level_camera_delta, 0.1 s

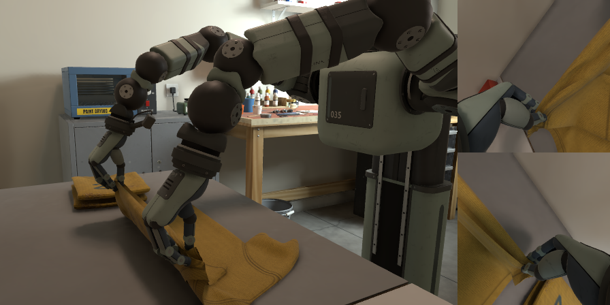R -246 230 807, 23 96 13, -84 27 -48, 1, tips 13 29 105, 19 42 106, 4 41 106, -10 38 102. L -65 233 487, 23 96 13, 84 -26 47, 2, tips 13 -26 105, 18 -41 105, 4 -41 106, -11 -40 102. Base. Camera 310, 0 19 98, 100 -1 0

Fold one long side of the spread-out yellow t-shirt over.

R490511494501499499499t504535483i497480491m500490494r500500500 L490512495501500499498t504465483i497519490m501510494r501501500 B500500500
